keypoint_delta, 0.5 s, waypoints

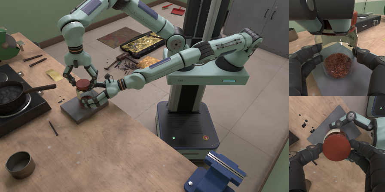R -269 668 796, 1 100 0, 100 -1 2, 57, tips 0 -42 176, 15 37 178, -15 37 178. L -268 755 795, -94 26 -21, -21 0 98, 70, tips 0 48 176, 15 -44 177, -15 -45 178. Camera 835, 3 68 73, 100 -4 0

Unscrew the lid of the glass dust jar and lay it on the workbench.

R499493499514499497484500506t500525494i500480495m500480495 L500500500503501487496500515t500474495i500520497m500519497
